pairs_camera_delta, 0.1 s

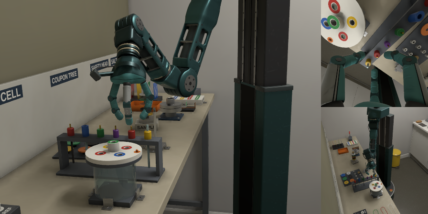R -81 24 1011, 3 98 22, 4 -22 97, 54, tips 0 -35 153, 30 18 152, -30 18 152. Base. Camera 423, -3 -97 -23

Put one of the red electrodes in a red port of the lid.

position x=+1 y=+0 z=+5 rotation rx=+0.4 ry=+1.3 rz=+0.4 grip=+1 thumb thumb_x=+0 thumb_y=+0 thumb_z=+0 index index_x=+0 index_y=+0 index_z=+1 middle middle_x=+0 middle_y=+0 middle_z=+0 | base forward=+0 left=+0 turn_left=+0.0
